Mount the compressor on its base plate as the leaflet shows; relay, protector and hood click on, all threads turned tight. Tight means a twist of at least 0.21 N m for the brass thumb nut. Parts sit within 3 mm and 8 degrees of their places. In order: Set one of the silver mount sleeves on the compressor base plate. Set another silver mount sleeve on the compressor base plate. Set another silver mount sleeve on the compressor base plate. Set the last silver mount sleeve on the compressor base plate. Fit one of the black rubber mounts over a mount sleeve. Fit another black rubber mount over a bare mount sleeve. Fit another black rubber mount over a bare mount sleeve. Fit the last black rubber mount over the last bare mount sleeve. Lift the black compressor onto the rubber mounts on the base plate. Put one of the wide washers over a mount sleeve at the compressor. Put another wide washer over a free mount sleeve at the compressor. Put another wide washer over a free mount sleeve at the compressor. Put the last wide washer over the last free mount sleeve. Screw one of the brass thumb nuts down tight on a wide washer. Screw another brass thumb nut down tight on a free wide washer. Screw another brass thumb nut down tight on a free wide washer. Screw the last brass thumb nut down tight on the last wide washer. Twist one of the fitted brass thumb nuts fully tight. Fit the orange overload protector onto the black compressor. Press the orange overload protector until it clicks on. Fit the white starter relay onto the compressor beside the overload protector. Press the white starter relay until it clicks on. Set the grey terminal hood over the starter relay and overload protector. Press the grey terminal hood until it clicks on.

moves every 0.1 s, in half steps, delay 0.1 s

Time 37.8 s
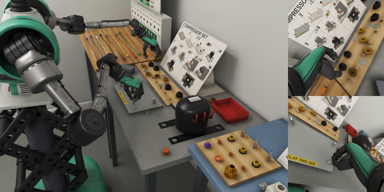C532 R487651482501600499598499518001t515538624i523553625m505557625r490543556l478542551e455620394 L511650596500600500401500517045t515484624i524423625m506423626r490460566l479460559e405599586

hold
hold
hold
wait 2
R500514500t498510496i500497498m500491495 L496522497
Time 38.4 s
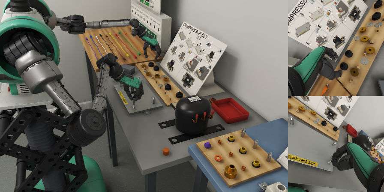C532 R487651482501600499598499518001t515538624i523553625m505557625r490543556l478542551e455620394 L511650596501600500401501517045t515484624i524423625m506423626r490460566l479461560e406598585

R500530500 L496546495
R498538501 L496556497
R500536500t498508498i499499500m500493497 L500548500t500497500i500502500m500503500
R500524500t499503499i499500500m500498499 L500534500t500495500i500504500m500506500
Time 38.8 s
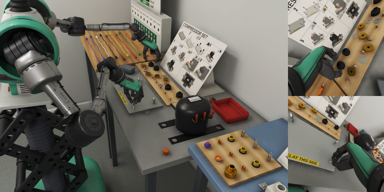C532 R487656483501600499598499518001t515538624i524552624m505556625r490543556l478542551e453621394 L511657596500600500401500517045t515483624i524423625m506423626r490460566l479461560e406601584

R500512500t500499500i500501500m500501500 L499520498t500495500i500505500
Ri500501500m500501500 Lt500496500i500504500m500506500
R500496500t500499500i500502500m500502500 Lt500496500i500504500m500506500
R500476500t500498500i500503500m500502500 Lt500496500i500504500m500506500
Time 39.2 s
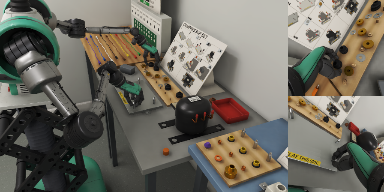C532 R487660483501600499598499518005t514536624i524554625m505558625r490543556l478542551e452622394 L511662596501600500401501517035t515479624i524428625m506429626r490460566l479461560e407603582

R505456506m500502500 Lt500496500i500504500m500506499
R527452529500498500500t500493500i500510500m500507500r500499502l500499501e531492532 Lt500501500i500504500m500501499
R552460553500494500500t500488500i500515501m500513500r500499504l501498505 Li500504500
R571476570500492500500t501484500i500518501m501516500r500497505l500498504 L501496502t500495499i500501500m500503499
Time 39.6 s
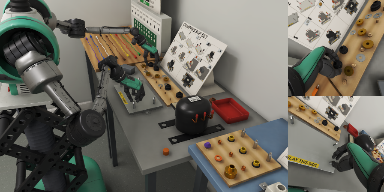C532 R490653485501600499598499519011t514533624i524558625m505562625r490543556l478542551e455621397 L511662596501600500401501517029t515477625i524432625m506434626r490460566l479461560e407603582

R577492576501490502500i500513500m501511500r500498506l501498506 L501488502t501489498i500501499m500505499r500500498l500499498
R579498577501490502500r500500504 L500472500t501490498r500500497l501500497
R579498577502490499500t500497500r500501503l501499504 L497458495t501491498i499503499l501499497
R577498578502492499500r500500502 L492446475m500506498r500500497l501499497e484480521
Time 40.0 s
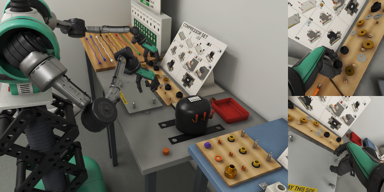C532 R505650500500600499597501525043t515518624i524576625m506577625r490540563l479539557e463620412 L511660596501600500401500517027t515475624i524432625m506434626r490460565l479461558e406602583

R578500580502492499500 L486446453498502501500r500500497
R578500580502490499500r500499501 L477462429498504501500t500491498i500504499r500500497l500500498
R576500575501490497500r500500501 L471486412t500490498i500505499m500506498r500500497l500500498
R562500561501494497500e515464568 L469498404501504502500t500488498m500507498l500500498
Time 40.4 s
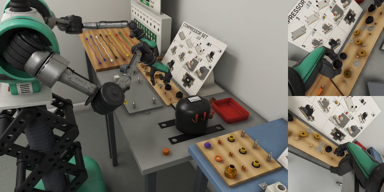C532 R523650518499600499595501532045t515517624i524577625m506577625r490540565l479539559e468613434 L507650585500600500402500519026t516475624i524433625m506434625r490460561l479460555e399600588

R547500546503496496500 L471500403500506500500r500499497l500499498
R526500523 L470500401498506501500m499507497l500499498
R510500506502498499500 L469500402498504501500
L469498404498504501500r499499498l500499499
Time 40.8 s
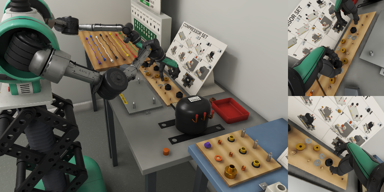C532 R531650526500600500594500535045t515517624i524577625m506577625r490540566l479539559e470609441 L502650567500600500402500521026t516474624i524433625m506435626r490459558l479459552e396601589

L471498407500506500500
L475500425
L483500446t499489497r500498499
L492498473498502501500
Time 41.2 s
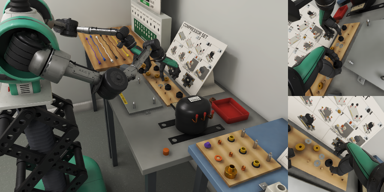C532 R532650526500600500594500535045t515517624i524577625m506577625r490540566l479539559e470609441 L496650549500600501403500524025t516475624i524433625m506435625r490458556l478458551e395604588

hold
L500500500
hold
hold
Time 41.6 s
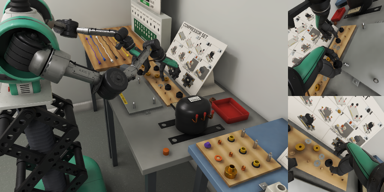C532 R532650526500600500594500535045t515517624i524577625m506577625r490540566l479539559e470609441 L495650545500600500403500525026t515475624i524434625m506435625r490457556l478458551e395605587

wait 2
L495500489
L489502477
L487506473e500500500
L490508478
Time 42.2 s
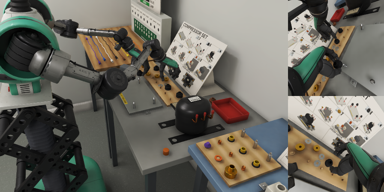C532 R532650526500600500594500535045t515517624i524577625m506577625r490540566l479539559e470609441 L494650542500600500403500525026t515475624i524434625m506435625r490457556l478458551e395605587

L496514491
L502520499
L504520503
L501516502
